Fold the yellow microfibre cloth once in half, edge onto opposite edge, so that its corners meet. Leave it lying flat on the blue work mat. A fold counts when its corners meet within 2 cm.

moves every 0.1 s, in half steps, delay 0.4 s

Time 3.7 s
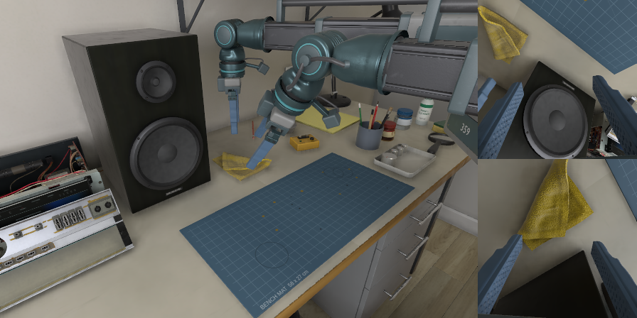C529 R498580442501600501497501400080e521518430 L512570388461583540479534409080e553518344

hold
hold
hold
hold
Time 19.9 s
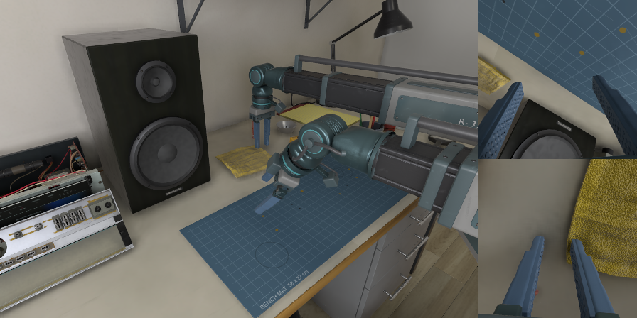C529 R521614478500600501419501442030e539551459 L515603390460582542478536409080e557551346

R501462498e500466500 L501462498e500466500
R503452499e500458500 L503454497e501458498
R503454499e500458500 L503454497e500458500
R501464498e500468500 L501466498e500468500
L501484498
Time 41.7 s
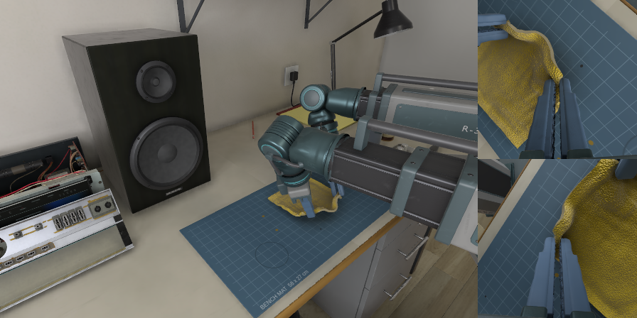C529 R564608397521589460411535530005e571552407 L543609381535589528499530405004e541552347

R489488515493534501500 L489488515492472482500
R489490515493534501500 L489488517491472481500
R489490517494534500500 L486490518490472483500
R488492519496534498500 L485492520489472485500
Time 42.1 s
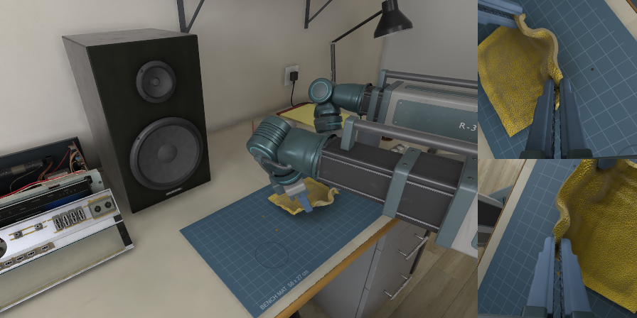C529 R562606400507585448419536547005e576552414 L541606383540586533522525406004e537552347

R488494519499534497500 L485494520486472486500
R488496519498532495500 L488496519486472488500
R489498515500526496500 L489498515489476491500
R492498510500518496500 L492498510492482494500
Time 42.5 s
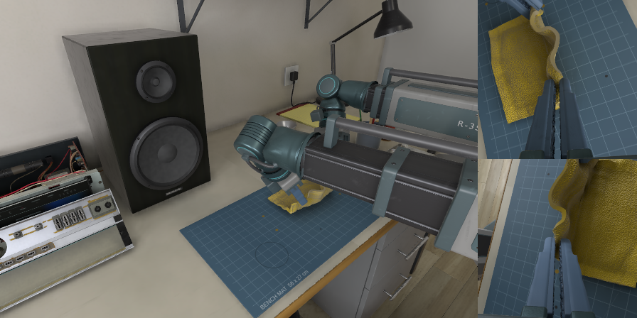C529 R560604404492582443434538565005e582553420 L538604387544582535545514412004e531553349

R497498503501510498500 L496498505
hold
R503498499 L503496499500500500500
hold
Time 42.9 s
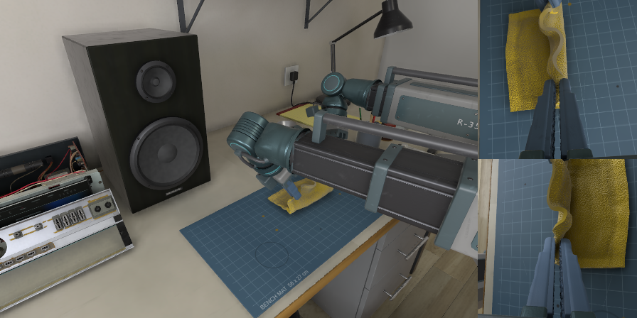C529 R557604408482582445451541577005e585552422 L536604391544582536562501421004e528552353

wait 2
R499498502499506497500 L497498503496494498500
R495500507500514496500 L495500507493488495500
R491502511501520492500 L491502511487482495500
R490504513502526490500 L489502515485476494500
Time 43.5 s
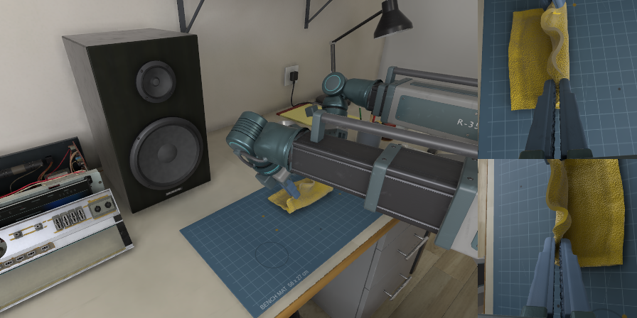C529 R557604408481582446453541578005e585552422 L535604392544582536563500423004e528552354

R492504514503528488500 L489504515483474493500
R492506514503528488500 L490506513483474495500
R491508511503528486500 L490508513482472497500
R494508510503528486500 L491508511482472497500
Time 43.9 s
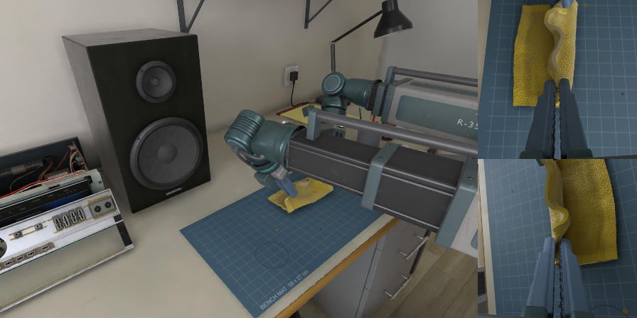C529 R555605410479583448464543583005e585553423 L534605394543583535571492430004e527553356

R494508508504528484500 L494508510484474498500
R495508507504528484500 L494510508483474499500
R498508506504526484500 L496510505483474499500
R498508506504526484500 L496508505483474499500
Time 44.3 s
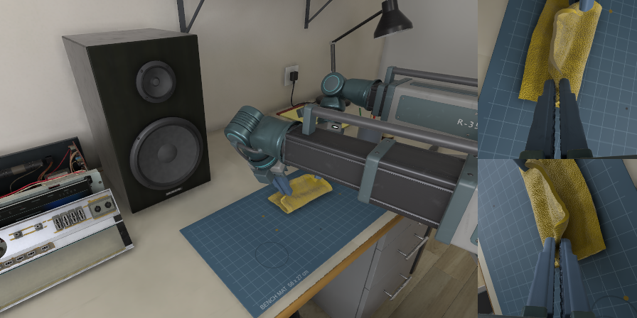C529 R553606413477586454484544589005e585552422 L531606397540586532582482445004e526552360

R497508503503520486500 L498508504486480503500
R499506502505512489500 L499506502491488505500
hold
R501498498
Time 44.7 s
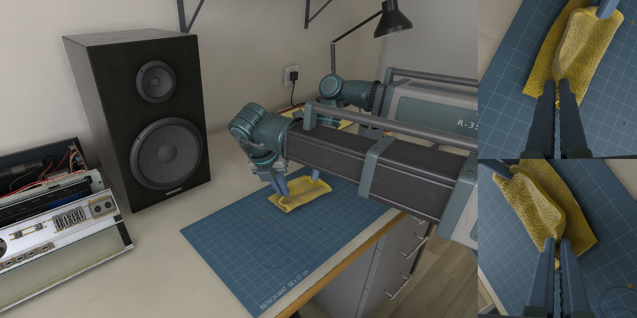C529 R552609415478589461508542590005e583552420 L530609399535589528591475466004e527552365

L501498498500500500500
hold
hold
hold
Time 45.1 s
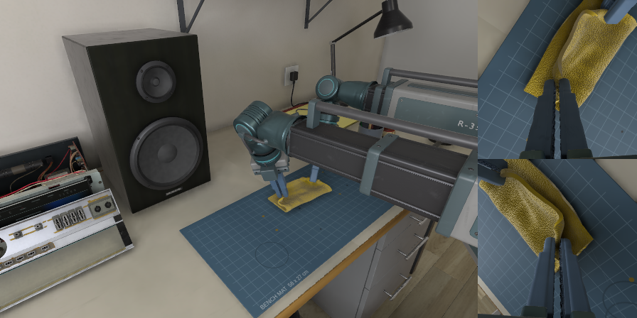C529 R552610416482592465521538590005e581553419 L529610400530592525594475477004e529553367

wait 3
R502498501500500500513 L498498499500500500514
R501498503500500500530 L496498498500500500531
R500498506 L493498501
R501498513502500501540 L488498504500500500540
R501498520502500501540 L483498504500500500539
R499498519500500500534 L481498503
R500498511 L488498502
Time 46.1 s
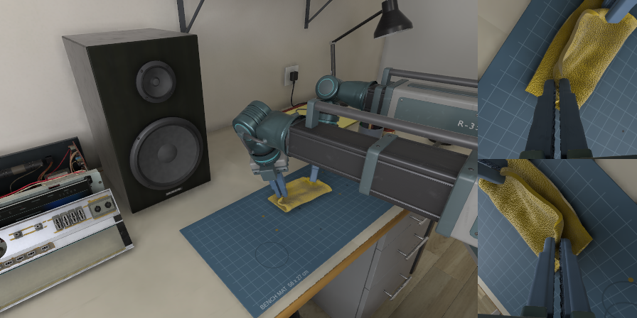C529 R552610416482592465521538590005e581553419 L529610400530592525594475477004e529553367

L497498501
hold
hold
hold
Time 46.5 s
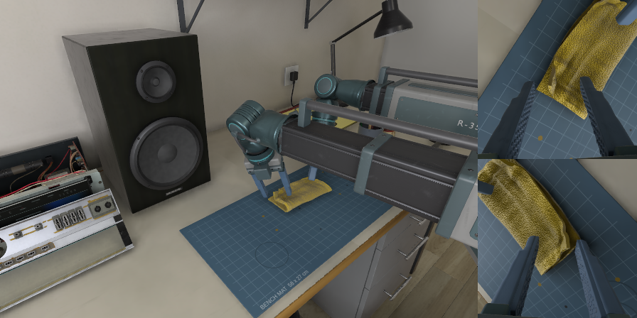C529 R552610419481592465521538590042e581553423 L526610401530592525594475477051e525553369

hold
R501492498 L501492498
R501480498e500482500 L501480498e500482500
R501464498e500468500 L501464498e500468500
R501450498e501458503 L501450498e498458499
R501444498e502456505 L501444498e496456498
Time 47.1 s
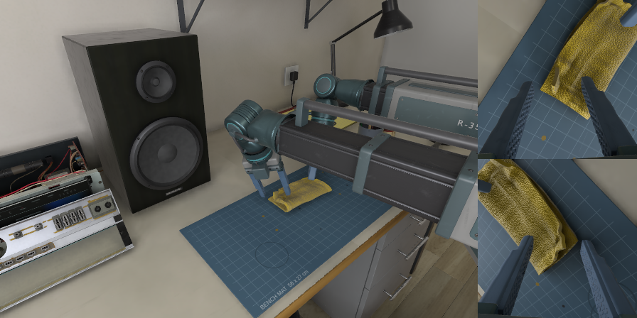C529 R552610420482592465521538590054e580553423 L525610401530592525594475477054e525553369

R503446499e501456503 L503446499e498456499
R503454499e499458497 L503454499e503458503
R501470498e498472495 L501470498e503472503
hold
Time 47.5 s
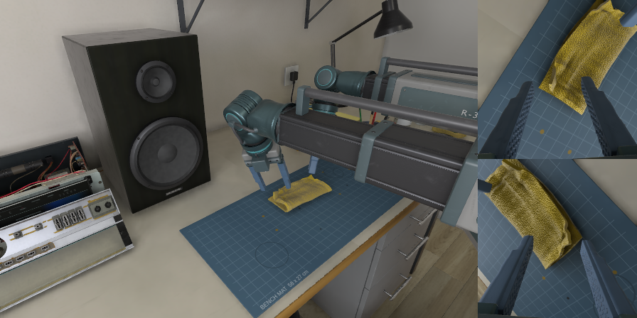C529 R552605420482592465520538590054e580546423 L525605401530592525594475477054e525546369

L501500498
hold
hold
R503500499503500499488 L503500499499500502488
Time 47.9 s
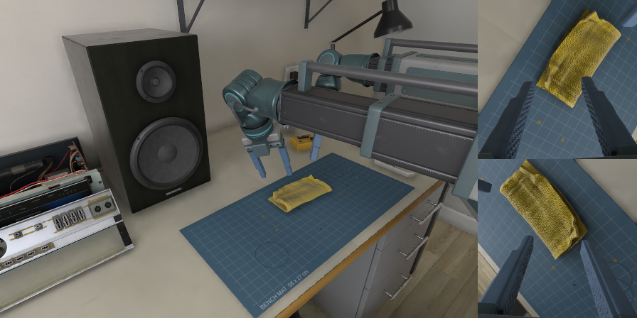C529 R552595420482592465520538590054e580537423 L525595401530592525594475477054e525537369

R503500499504502500460 L503500499498500504460
R503502499508502501500 L505502498496500505500
R503504499510500502460 L505504498496500505460
R503502499508500501500 L504502500496500505460
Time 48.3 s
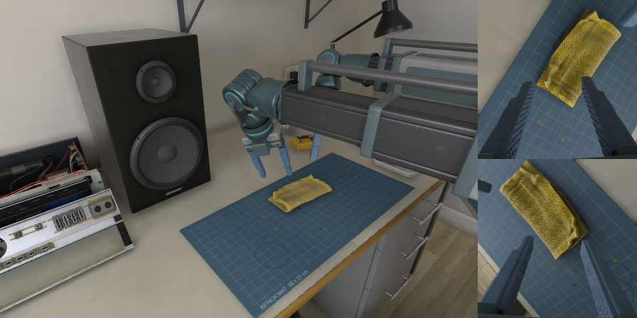C529 R552595420482592465520538590054e580537423 L525595401530592525594475477054e525537369

L504500500498500504471
R501498498503502499460 L503498499499500502500
R501498498503500499472
R501498498
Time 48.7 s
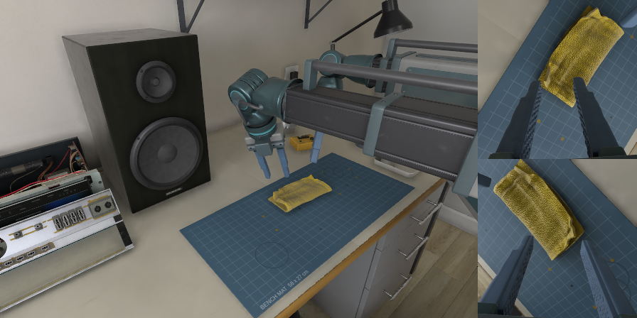C529 R552596420481594470521533592054e581538420 L526596401527594522595478478036e527538370

R500498500500500500500
hold
hold
hold
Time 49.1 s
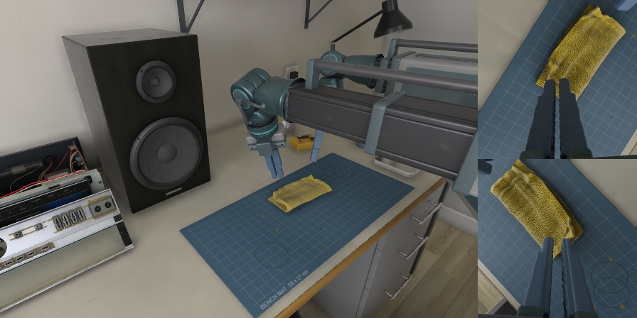C529 R552597420481594473521531593003e581537419 L526597401526594521595479478004e528537371

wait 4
R503502499 L503502499
R503514499e503518499 L503516499e503518499
R501532498e501534498 L501532498e502534501
R501544498e499542497 L501546498e502542501
R501550498e500544496 L501550498e504544502
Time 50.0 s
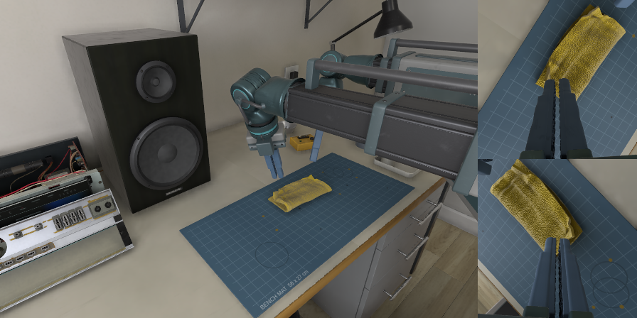C529 R552597421482594473521531593003e581537419 L526597401526594521595479478004e528537371

R501546498e499544497 L501548498e502544501
R501536498e502540501 L501538498e499540497
R501520498e504524502 L501520498e499524497
hold
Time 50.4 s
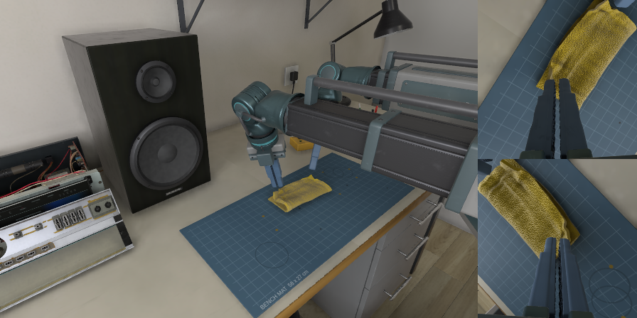C529 R552605421482594473522531593003e581544419 L526605401525595521595479478004e528544371

hold
R501500503504500500500 L496500498498500504500
R501504507508500497500 L490504498494500508500
R501506507511500494500 L488506497492500510500
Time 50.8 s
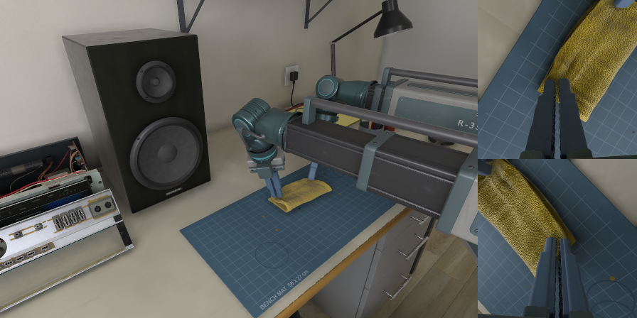C529 R552612421481594472521531593003e581552419 L526612401526594521595479478004e528552371

R500506504511500494500 L491504496492500510500
R501504503511500494500 L493504495494500510497
R501504503509500493500 L495504496494500510500
R500502500507500494500 L499502497492500508500
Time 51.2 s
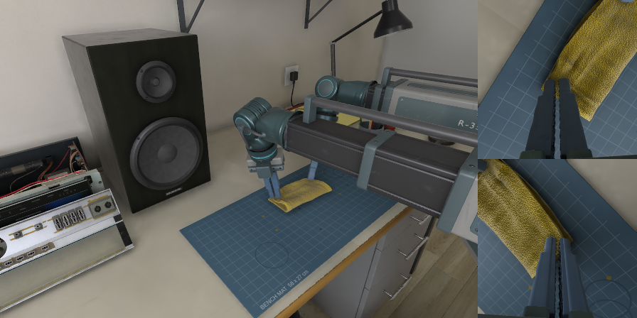C529 R552612422483596476522527594003e581552419 L525612401522596518596482479004e529552372

R500500500506500496500 L500500500496500505509
hold
L501498498499500502500
hold
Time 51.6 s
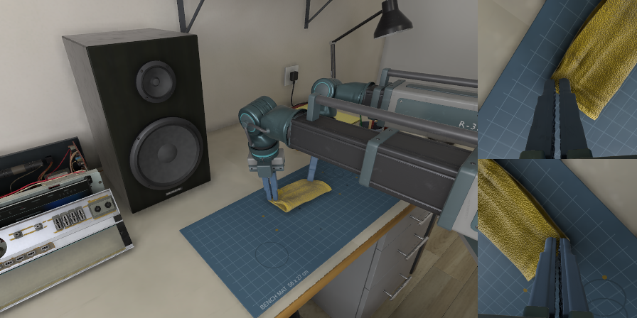C529 R552614423488598483523519595003e578552416 L523614401515598513597488479001e531552374

hold
hold
hold
R501494498 L501494498
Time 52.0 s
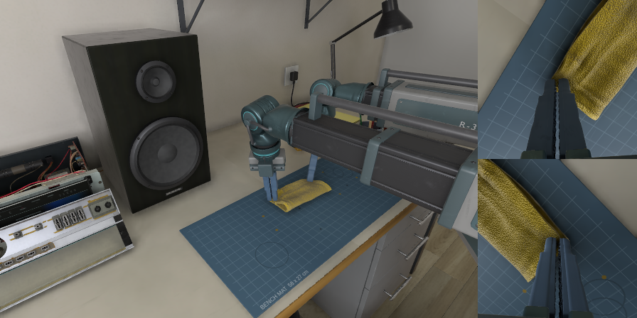C529 R552614423489598485523517596003e577552415 L523614401513598511597489480002e532552375

R501482498e498482499 L501480498e500482500
R501464498e500468500 L501464498e500468500
R501448498e501458503 L503448499e498458499
R503440499e500456504 L501440498e496456498
R503440499e500456504 L501440498e494456498
R501442498e499456502 L501442498e498456499
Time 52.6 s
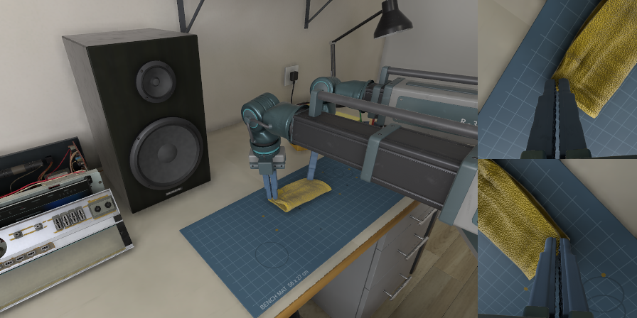C529 R552612423490598485523517596003e577551415 L523612401513598511597489480003e532551375

R501446498e498456499 L503446499e499456502
R501460498e495462496 L500460500e503462503
L500478500
hold
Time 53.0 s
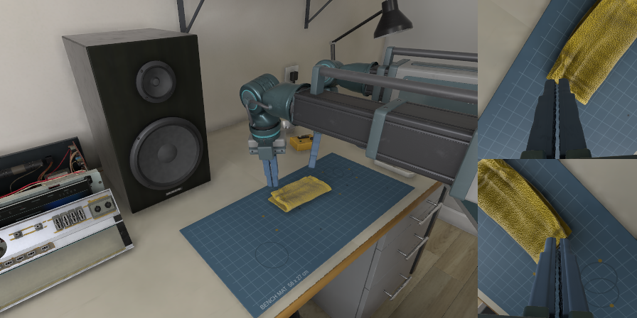C529 R552603423489598484523518596003e578541415 L523603401514598512597489480003e532541375

hold
hold
R501496498500500500522 L502496496500500500522
R504496502 L500496496
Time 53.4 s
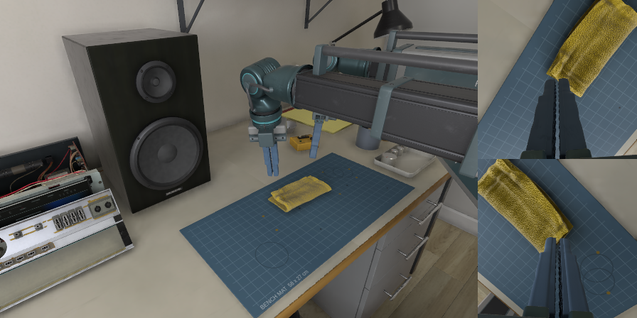C529 R552595423489598485523517596003e577533415 L523595401513598511597489480003e532533376

R504498506500500500540 L496496494500500500540
R505498513500500500540 L489498489500500500540
R508498516500500500540 L485498483500500500540
R511498520500500500540 L483496482500500500534
R509498519500500500537 L487496484
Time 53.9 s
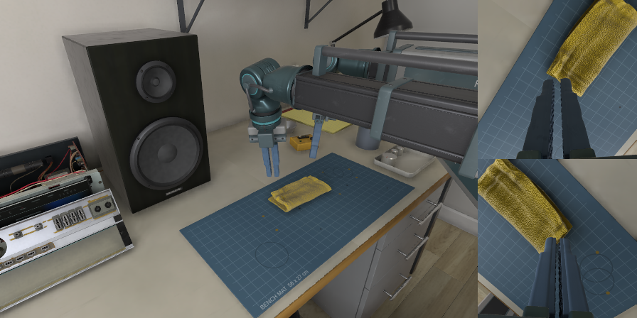C529 R552595423490598485523517596003e578533415 L523595401513598511597489480014e532533375

R507498514 L490498487
R505498509 L493498491
hold
hold
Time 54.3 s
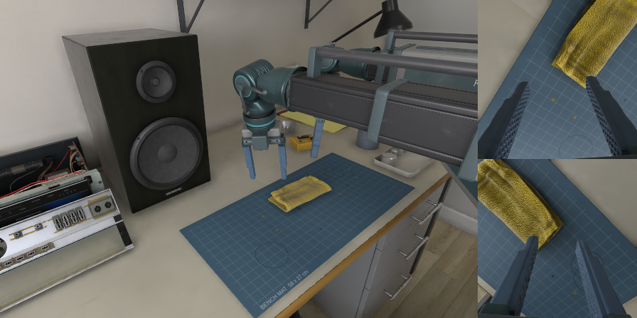C529 R554595427490598485523517596043e578533418 L519595398513598511597489480069e529533373

hold
hold
hold
hold
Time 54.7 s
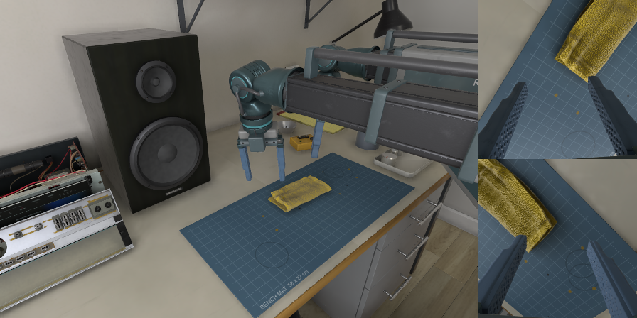C529 R554595429490598485523517596070e579533420 L518595396513598511597489480069e528533372

hold
hold
hold
hold
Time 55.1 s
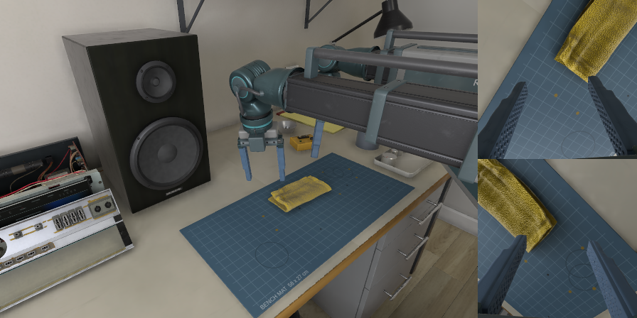C529 R554595429490598485523517596070e579533420 L518595396513598511597489480069e528533372

hold
hold
hold
hold
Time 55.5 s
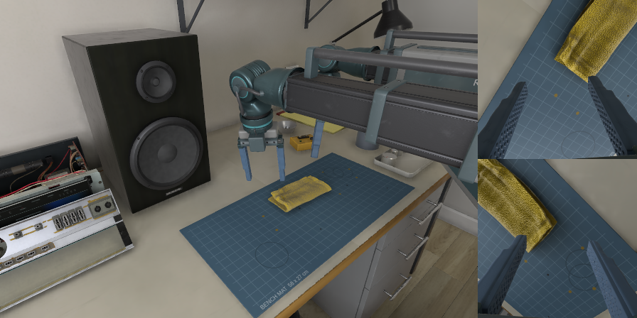C529 R554595429490598485523517596070e579533420 L518595396513598511597489480069e528533372

done
